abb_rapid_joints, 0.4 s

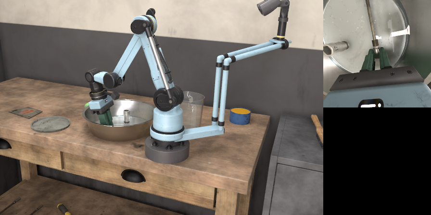R joints -34 24 146 -7 102 -11, 259 147 22, -10 -21 -97, -70 71 -8, 18. Camera -1021 462 586, 86 -37 -35, -39 -92 2
MoveAbsJ [-34.3,24.2,146.3,-6.7,101.8,-10.7], vmax, fine, tool0;
g_MoveTo 18.2;

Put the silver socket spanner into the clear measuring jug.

MoveAbsJ [-33.9,13.4,133.9,-6.9,101.1,-10.5], vmax, fine, tool0;
g_MoveTo 0.2;
